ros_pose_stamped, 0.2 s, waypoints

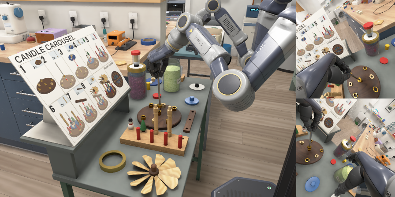R 451 -171 1038, 0 0 -100, 100 9 0, 96, tips 15 -12 123, 21 106 124, 4 106 125, -13 107 122, -28 104 102. L 527 48 1012, 0 -14 -99, -100 -4 0, 0, tips 15 -38 125, 24 -49 125, 6 -53 126, -10 -40 62, -21 -40 56. Base. Camera 350 927 1380, 22 -85 -47, -97 -23 -2
right_pose: {position: {x: 0.4514, y: -0.1705, z: 1.0383}, orientation: {x: 0.676, y: 0.737, z: 0.000, w: 0.001}}
right_gripper: {position: 0.0960}
right_thumb: {thumb_x: 0.0149, thumb_y: -0.0120, thumb_z: 0.1231}
right_index: {index_x: 0.0211, index_y: 0.1056, index_z: 0.1242}
right_middle: {middle_x: 0.0040, middle_y: 0.1063, middle_z: 0.1253}
right_ring: {ring_x: -0.0125, ring_y: 0.1067, ring_z: 0.1216}
right_little: {little_x: -0.0282, little_y: 0.1044, little_z: 0.1022}
left_pose: {position: {x: 0.5271, y: 0.0484, z: 1.0118}, orientation: {x: 0.718, y: -0.692, z: 0.049, w: 0.048}}
left_gripper: {position: 0.0000}
left_thumb: {thumb_x: 0.0149, thumb_y: -0.0383, thumb_z: 0.1245}
left_index: {index_x: 0.0240, index_y: -0.0488, index_z: 0.1250}
left_middle: {middle_x: 0.0062, middle_y: -0.0535, middle_z: 0.1262}
left_ring: {ring_x: -0.0099, ring_y: -0.0401, ring_z: 0.0619}
left_little: {little_x: -0.0214, little_y: -0.0395, little_z: 0.0561}
base: {forward: 0.0000, left: 0.0000, turn_left: 0.000}

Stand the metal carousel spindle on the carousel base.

right_pose: {position: {x: 0.4517, y: -0.1701, z: 1.0384}, orientation: {x: 0.678, y: 0.735, z: 0.001, w: 0.001}}
left_pose: {position: {x: 0.5306, y: 0.0512, z: 1.0098}, orientation: {x: 0.719, y: -0.692, z: 0.049, w: 0.048}}
left_thumb: {thumb_x: 0.0151, thumb_y: -0.0422, thumb_z: 0.1235}
left_index: {index_x: 0.0231, index_y: -0.0477, index_z: 0.1249}
left_middle: {middle_x: 0.0061, middle_y: -0.0509, middle_z: 0.1251}
left_ring: {ring_x: -0.0100, ring_y: -0.0403, ring_z: 0.0624}
left_little: {little_x: -0.0206, little_y: -0.0395, little_z: 0.0576}
base: {forward: -0.0005, left: 0.0003, turn_left: 0.000}
